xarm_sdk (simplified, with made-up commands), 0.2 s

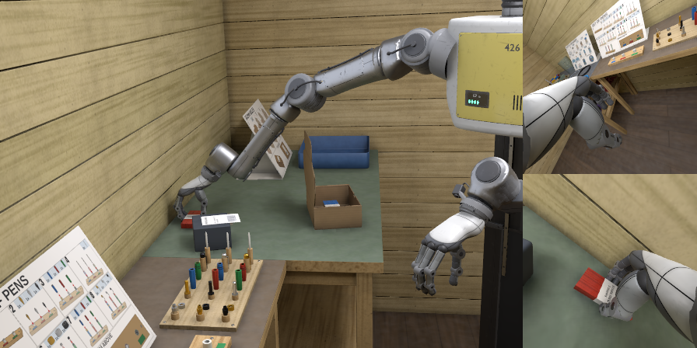R 445 -883 23, 2 -2 -100, 67 -75 3, 43, tips 14 20 134, 25 79 135, 7 80 135, -11 80 131. L 537 117 151, 9 -3 -100, -97 23 -9, 61, tips 12 -12 134, 25 -89 135, 7 -90 135, -11 -90 131. Base. Camera 1539 760 720, -63 -73 -27, -75 66 -5
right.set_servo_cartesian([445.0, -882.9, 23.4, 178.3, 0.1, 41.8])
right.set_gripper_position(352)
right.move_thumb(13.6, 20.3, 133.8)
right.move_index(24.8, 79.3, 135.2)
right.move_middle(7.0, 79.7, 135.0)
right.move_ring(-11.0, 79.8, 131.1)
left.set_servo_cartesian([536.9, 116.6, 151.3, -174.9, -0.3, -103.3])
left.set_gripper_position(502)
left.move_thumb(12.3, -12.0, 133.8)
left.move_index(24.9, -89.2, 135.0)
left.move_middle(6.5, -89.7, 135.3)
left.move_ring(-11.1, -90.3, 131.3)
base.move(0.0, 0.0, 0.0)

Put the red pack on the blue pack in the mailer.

right.set_servo_cartesian([436.7, -884.0, 69.4, 178.2, 0.0, 41.8])
right.set_gripper_position(230)
right.move_thumb(14.6, 43.3, 128.8)
right.move_index(23.5, 66.3, 132.2)
right.move_middle(5.9, 73.7, 134.0)
right.move_ring(-11.0, 75.0, 130.3)
left.set_servo_cartesian([536.2, 117.1, 151.7, -174.8, -0.4, -103.3])
left.set_gripper_position(507)
left.move_thumb(12.6, -12.0, 133.8)
left.move_index(24.8, -89.3, 135.0)
left.move_middle(6.5, -90.5, 135.3)
left.move_ring(-11.1, -90.5, 131.3)
base.move(-0.1, -0.1, 0.0)
